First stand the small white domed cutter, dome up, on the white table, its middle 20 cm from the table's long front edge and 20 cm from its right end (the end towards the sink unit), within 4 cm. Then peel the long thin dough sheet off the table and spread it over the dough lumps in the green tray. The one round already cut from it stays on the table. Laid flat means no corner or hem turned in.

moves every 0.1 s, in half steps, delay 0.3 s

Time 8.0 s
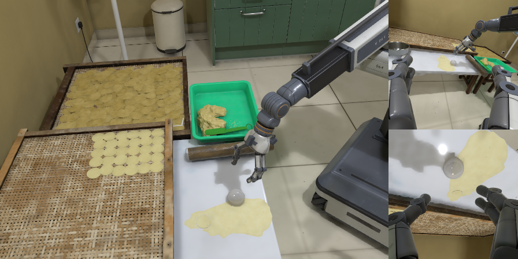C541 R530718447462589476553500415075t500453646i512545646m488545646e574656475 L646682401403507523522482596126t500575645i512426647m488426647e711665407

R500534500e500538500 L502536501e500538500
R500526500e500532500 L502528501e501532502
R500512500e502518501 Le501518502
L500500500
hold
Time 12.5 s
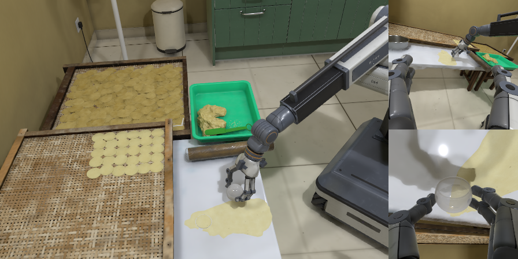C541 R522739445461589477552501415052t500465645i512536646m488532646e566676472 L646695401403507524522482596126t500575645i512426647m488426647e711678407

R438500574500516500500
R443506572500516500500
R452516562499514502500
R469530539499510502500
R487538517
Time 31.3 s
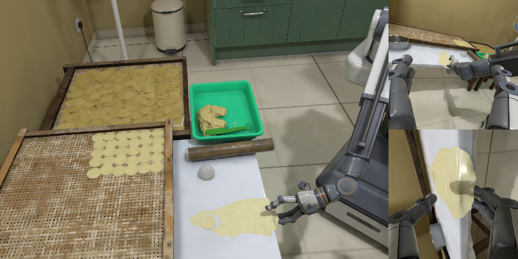C541 R555747425410544495544590502054t500464646i512535647m488535647e620706446 L646695401403507524522482596126t500575645i512426647m488426647e711678407

R492490500
R490494499
R490496499
R492496500
R496496501
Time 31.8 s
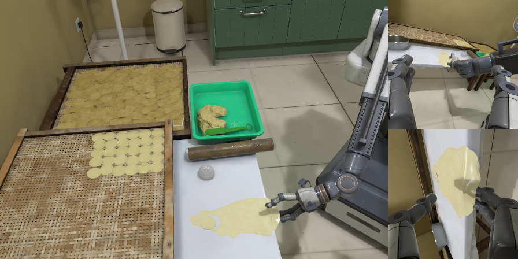C541 R555744425410544495544590502054t500464646i512535647m488535647e620703446 L646695401403507524522482596126t500575645i512426647m488426647e711678407

hold
hold
R502500501501500498500t500504500i500496500m500496500
R502502501499500496500t500505500i500495500m500495500
R502504501500500494500t500505500i500495500m500495500
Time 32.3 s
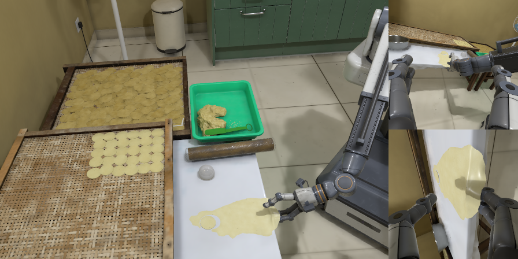C541 R553744425410544495544590502054t500464646i512535647m488535647e618703446 L646695401403507524522482596126t500575645i512426647m488426647e711678407

R502504501500500492500t500505500i500494500m500495500
R502504499500500492500t500505500i500494500m500495500
R502504499500500494500t500506500i500494500m500494500
R502504501502500494500t500506500i500494500m500494500
R502504501502500494500t500506500i500494500m500494500
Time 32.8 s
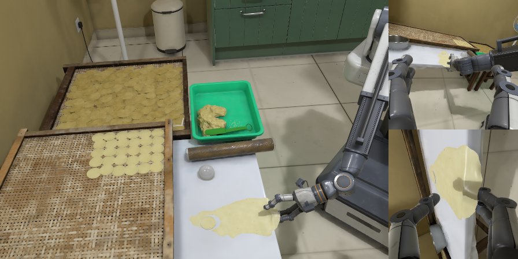C541 R553745425413548496548588502042t500470646i512528647m488529647e617702446 L646695401403507524522482596126t500575645i512426647m488426647e711678407

R502502501500500494500t500506500i500494500m500494500
R502502501500500492500t500506500i500494500m500494500
R502504501500500492500t500506500i500494500m500494500
R502504501500500492500t500506500i500494500m500494500
R502502501500500494500t500506500i500500499m500494500
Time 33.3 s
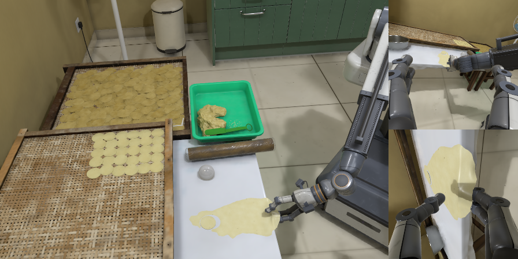C541 R554747425415553496553585502024t500479646i512520647m488520647e616701446 L646695401403507524522482596126t500575645i512426647m488426647e711678407

R504502499500500494500t500506500i500501500m500494500
R504502499500500494500t500506500i500502500m500499500
R502502501500500494500t500506500
R502502501t500506500
R502500501501500496500t500506500
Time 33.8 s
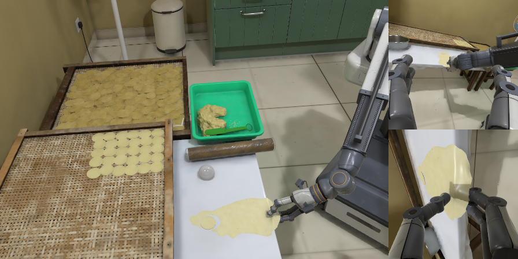C541 R555748424419559496559581503010t500488646i512516647m488512647e615700446 L646695401403507524522482596126t500575645i512426647m488426647e711678407

R502498501501500498500t500506500
Rt500502499i500499500m500498499
Rt500505497i500495499m500494498
Rt500508496i500492498m500492498
Rt500509496i500492498m500492498
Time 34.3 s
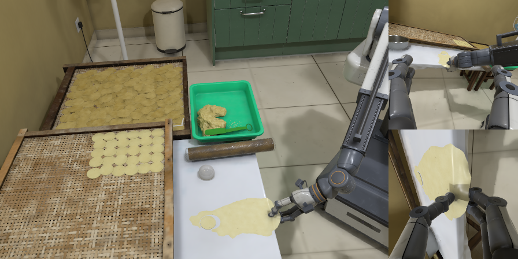C541 R555749424421561496561579503004t500495647i512517647m488514647e614698446 L646695401403507524522482596126t500575645i512426647m488426647e711678407

Rt500508496i500495498
Rt500508496i500497499
hold
R498498501501500498500
R489484501501500490500
R477468500501500482500
R467452499500500475500t500505498i500499500m500495498
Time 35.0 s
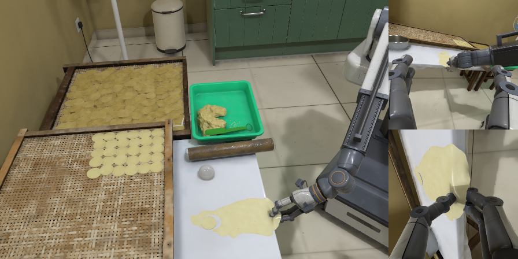C541 R555749424421561496561579503000t500497645i512510645m488509646e615698446 L646695401403507524522482596126t500575645i512426647m488426647e711678407

R459444499501500473500t500502499m500492497
R455442498500500475500
R462446496500500475500t500503499m500494498
R459444499501500480500t500504498i500497499m500493498
R452440500500500485500t500505497m500493497
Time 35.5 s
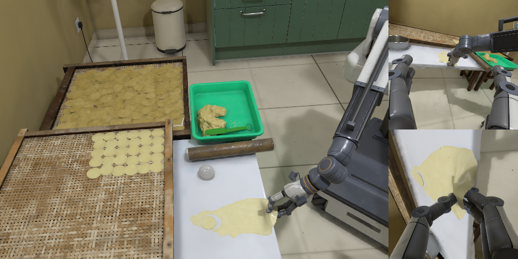C541 R550741424433574497574567504000t500499644i512512646m488512647e604685445 L646695401403507524522482596126t500575645i512426647m488426647e711678407

R449438499500500492500t500506497i500496498m500492497
R447436498500500494500
R445436497499500496500
R445436497499500496500
R444436499501502496500
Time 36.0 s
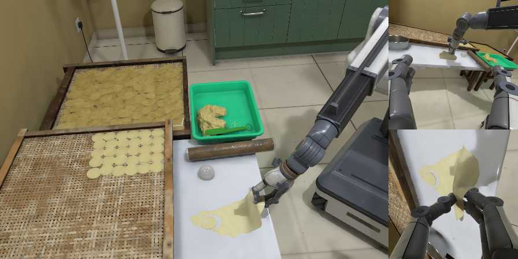C541 R538726424446584497584554504000t500499644i512511646m488511647e587669444 L646695401403507524522482596126t500575645i512426647m488426647e711678407

R445436497501500496500
R447438498
R449438499
R451436499499502504500
R452436500498500506500
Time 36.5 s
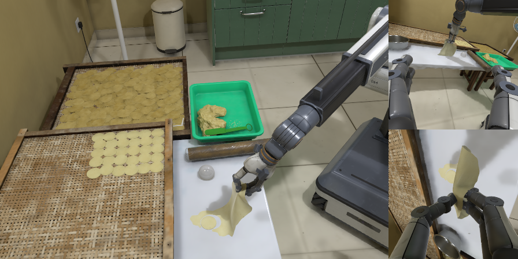C541 R523710423450587498587550504000t500499644i512511646m488511647e572654442 L646695401403507524522482596126t500575645i512426647m488426647e711678407

R455436498500500506500
R457436499500500506500
R465436499500500506500
R477436500
R489438501
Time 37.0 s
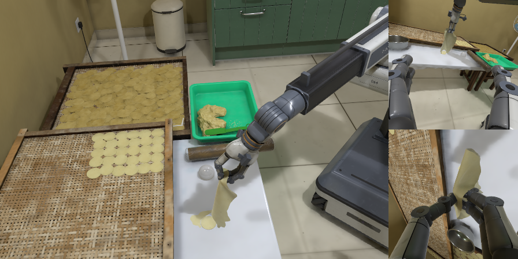C541 R510694422448585497585552504000t500499644i512511646m488511647e560641441 L646695401403507524522482596126t500575645i512426647m488426647e711678407

R496438501499500502500
R500438500
R502440501
R500448500
R500462500
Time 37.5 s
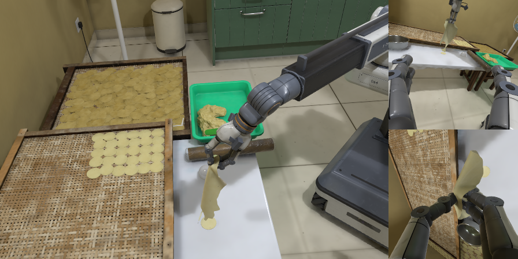C541 R504677422445584497584555504000t500499644i512511646m488511647e556628440 L646695401403507524522482596126t500575645i512426647m488426647e711678407

R502478501
R501490502
hold
hold
hold
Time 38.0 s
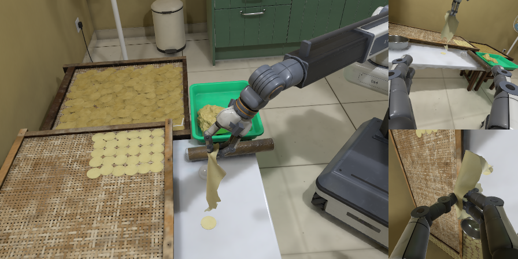C541 R504666422445584497584555504000t500499644i512511646m488511647e556618440 L646695401403507524522482596126t500575645i512426647m488426647e711678407

R502498501
hold
hold
hold
hold
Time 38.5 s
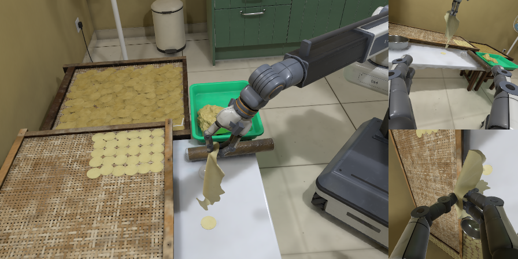C541 R504666422445584497584555504000t500499644i512511646m488511647e556618440 L646695401403507524522482596126t500575645i512426647m488426647e711678407

hold
hold
hold
hold
hold
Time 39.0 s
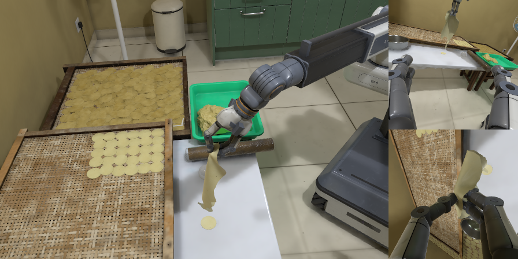C541 R504666422445584497583555504000t500499644i512511646m488511647e557618440 L646695401403507524522482596126t500575645i512426647m488426647e711678407

hold
hold
hold
hold
hold
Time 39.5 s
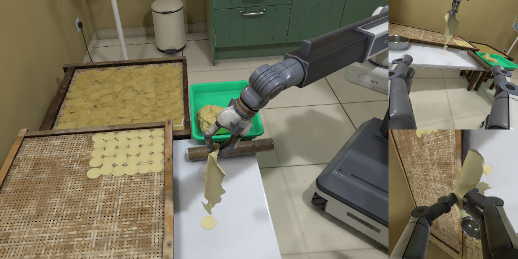C541 R504666422445584497583555504000t500499644i512511646m488511647e557618440 L646695401403507524522482596126t500575645i512426647m488426647e711678407

hold
hold
hold
hold
hold
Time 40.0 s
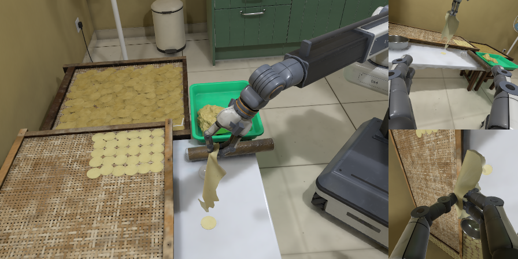C541 R504666422445584497583555504000t500499644i512511646m488511647e557618440 L646695401403507524522482596126t500575645i512426647m488426647e711678407

hold
hold
hold
hold
hold
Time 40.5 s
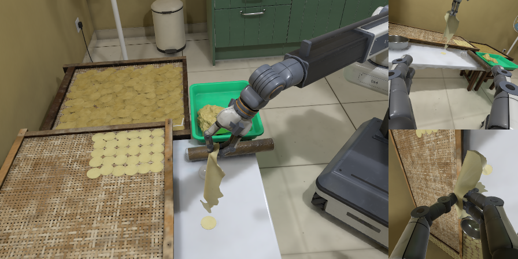C541 R504666422445584497583555504000t500499644i512511646m488511647e557618440 L646695401403507524522482596126t500575645i512426647m488426647e711678407

hold
hold
hold
hold
hold
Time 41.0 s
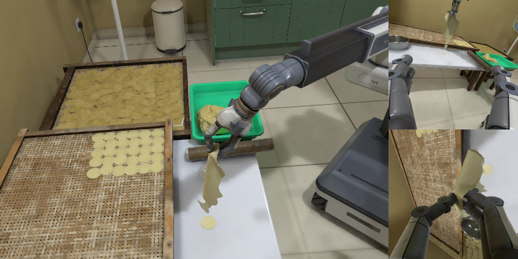C541 R504666422445584497583555504000t500499644i512511646m488511647e557618440 L646695401403507524522482596126t500575645i512426647m488426647e711678407

hold
hold
hold
hold
hold
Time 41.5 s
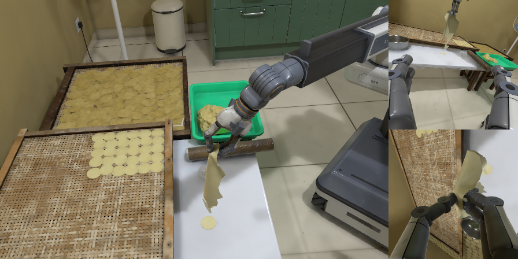C541 R504666422445584497583555504000t500499644i512511646m488511647e557618440 L646695401403507524522482596126t500575645i512426647m488426647e711678407

hold
hold
hold
hold
hold
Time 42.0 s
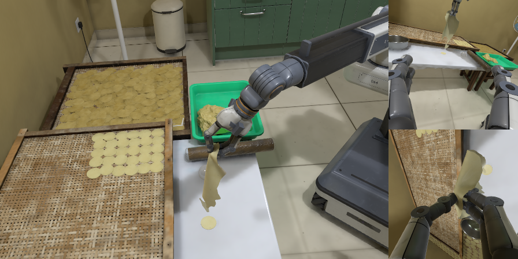C541 R504666422445584497583555504000t500499644i512511646m488511647e557618440 L646695401403507524522482596126t500575645i512426647m488426647e711678407

hold
hold
hold
hold
hold
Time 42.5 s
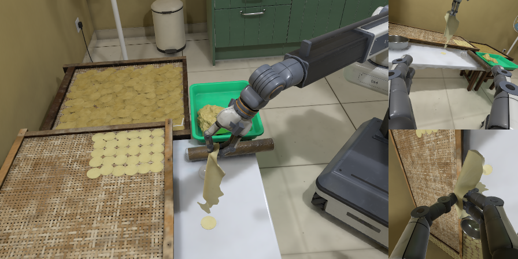C541 R504666422445584497583555504000t500499644i512511646m488511647e557618440 L646695401403507524522482596126t500575645i512426647m488426647e711678407

hold
hold
hold
hold
hold
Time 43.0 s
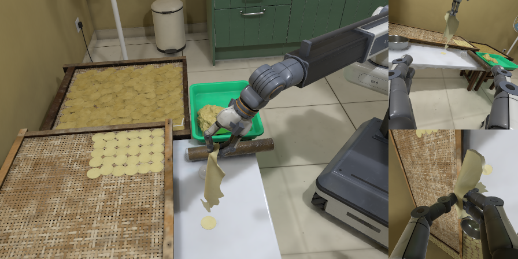C541 R504666422445584497583555504000t500499644i512511646m488511647e557618440 L646695401403507524522482596126t500575645i512426647m488426647e711678407

hold
hold
hold
hold
hold
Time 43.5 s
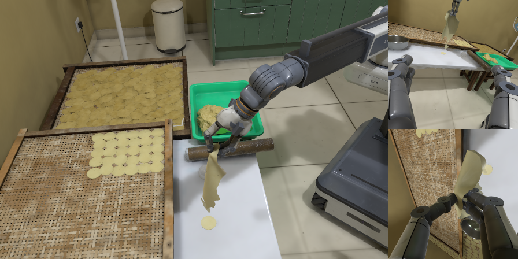C541 R504666422445584497583555504000t500499644i512511646m488511647e557618440 L646695401403507524522482596126t500575645i512426647m488426647e711678407

hold
hold
hold
hold
hold
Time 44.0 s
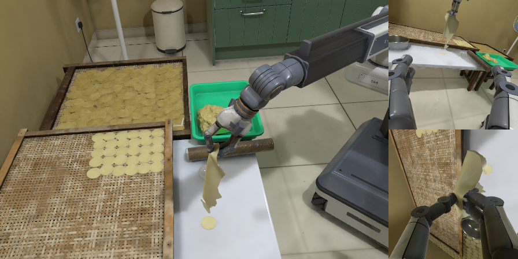C541 R504666422445584497583555504000t500499644i512511646m488511647e557618440 L646695401403507524522482596126t500575645i512426647m488426647e711678407

hold
hold
hold
hold
hold
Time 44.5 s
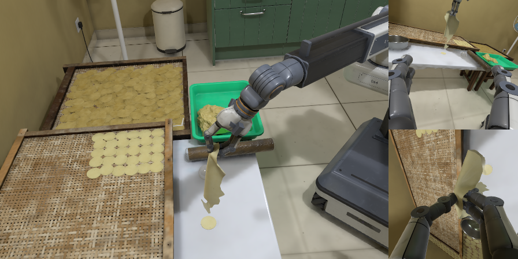C541 R504666422445584497583555504000t500499644i512511646m488511647e557618440 L646695401403507524522482596126t500575645i512426647m488426647e711678407

hold
hold
hold
hold
hold
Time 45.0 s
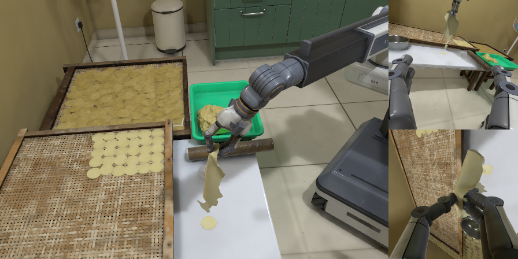C541 R504666422445584497583555504000t500499644i512511646m488511647e557618440 L646695401403507524522482596126t500575645i512426647m488426647e711678407

hold
hold
hold
hold
hold
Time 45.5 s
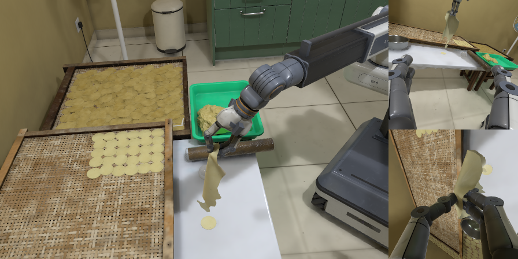C541 R504666422445584497583555504000t500499644i512511646m488511647e557618440 L646695401403507524522482596126t500575645i512426647m488426647e711678407

R501494519498506499500
R500492537499514498500
R501490556499520498500 L501498502
R500490570497526497500
R501488587497532497500
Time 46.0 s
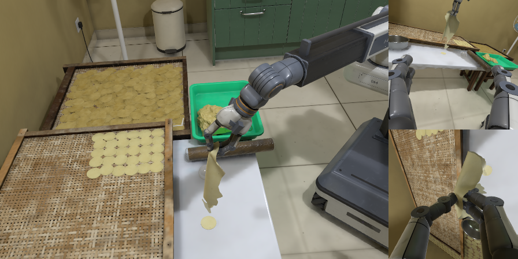C541 R504666424445584499584555501000t500499644i512511646m488511647e557618441 L646695401403507524522482596126t500575645i512426647m488426647e711678407

R501486598497536497500
R500484606497540497500
R501484610497540497500
R501484610497540497500
R501484612495542497500
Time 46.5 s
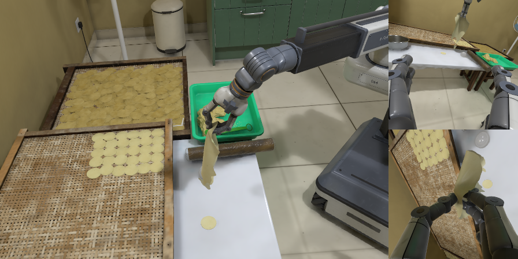C541 R504664446449585511582552476000t500499644i512511646m488511647e556616453 L646695401403507524522482596126t500575645i512426647m488426647e711678407

R499484612495542495500
R499484612497542495500
R499486612497542497500
R501486612497540497500
R501484612497540495500
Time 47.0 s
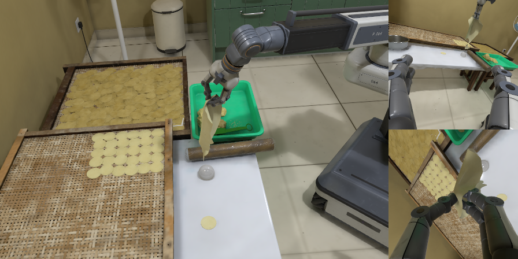C541 R504660476459588524569547445000t500499644i512511646m488511647e551612472 L646695401403507524522482596126t500575645i512426647m488426647e711678407

R499486612497540495500
R499492612496540499500
R501500612498538501500
R503506613498536501500
R501510610499536502500
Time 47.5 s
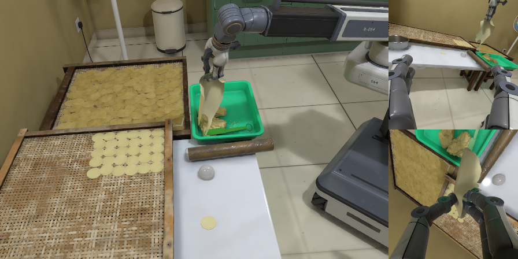C541 R504658507473590534545543422000t500499644i512511646m488511647e544608492 L646695401403507524522482596126t500575645i512426647m488426647e711678407

R501510610499536504500
R501510612499534504500
R501510612499534504500
R501510612499534504500
R503510613499536504500
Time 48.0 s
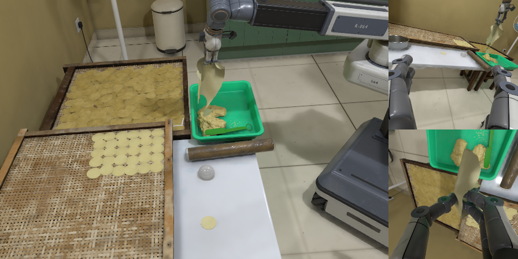C541 R504660537484591539515541410000t500499644i512511646m488511647e539610514 L646695401403507524522482596126t500575645i512426647m488426647e711678407

R503510613499536504500
R501510610499534502500
R502510608498534501500
R501510602499532504500
R502508594499528504500
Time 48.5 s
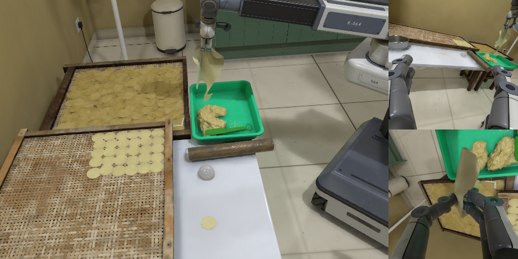C541 R504664567494591541484540410000t500499644i512511646m488511647e533612539 L646695401403507524522482596126t500575645i512426647m488426647e711678407

R502506577499524502500
R502504563499520502500
R500502546499514502500
R500500531499508502500
R502500515
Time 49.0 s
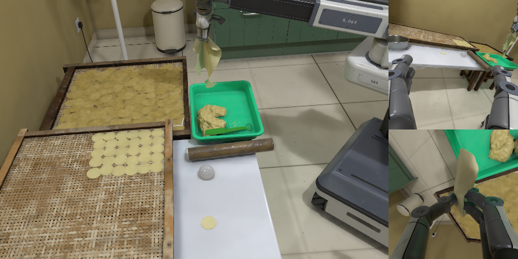C541 R504667592503592540460538416000t500499644i512511646m488511647e527615561 L646695401403507524522482596126t500575645i512426647m488426647e711678407

hold
hold
hold
R500496500
hold
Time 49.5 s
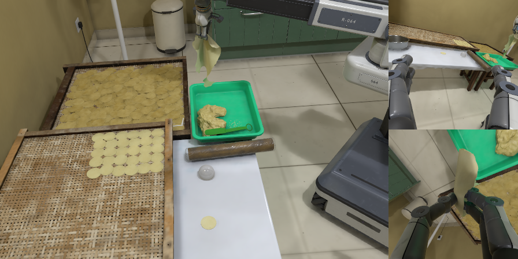C541 R504668597505592539456537418000t500499644i512511646m488511647e526615568 L646695401403507524522482596126t500575645i512426647m488426647e711678407

R501496498
hold
hold
hold
hold
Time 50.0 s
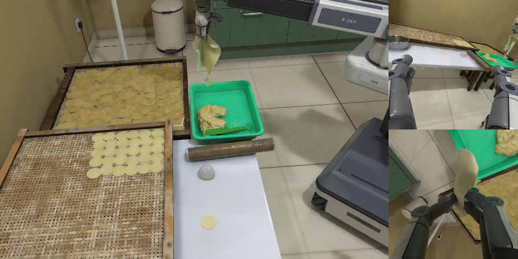C541 R504668597504592539456537418000t500499644i512511646m488511647e526615568 L646695401403507523522482596126t500575645i512426647m488426647e711678407

hold
hold
hold
hold
hold
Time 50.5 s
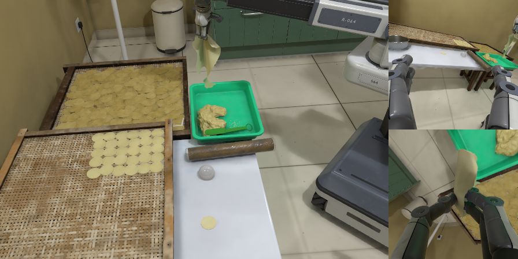C541 R504668597504592539456537418000t500499644i512511646m488511647e526615568 L646695401403507523522482596126t500575645i512426647m488426647e711678407

hold
hold
hold
hold
hold
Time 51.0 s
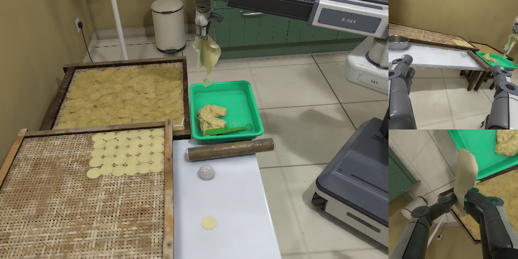C541 R504668597504592539456537418000t500499644i512511646m488511647e526615568 L646695401403507523522482596126t500575645i512426647m488426647e711678407

hold
hold
hold
hold
hold
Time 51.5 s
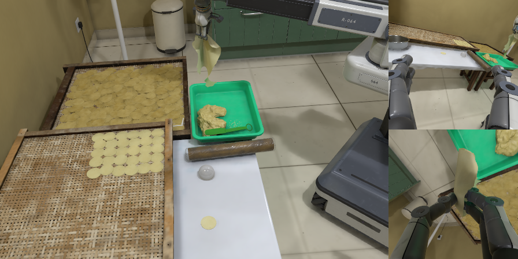C541 R504668597504592539456537418000t500499644i512511646m488511647e526615568 L646695401403507523522482596126t500575645i512426647m488426647e711678407

hold
hold
hold
hold
hold
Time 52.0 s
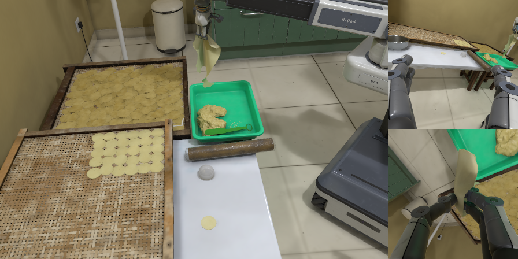C541 R504668597504592539456537418000t500499644i512511646m488511647e526615568 L646695401403507523522482596126t500575645i512426647m488426647e711678407

hold
hold
hold
hold
hold
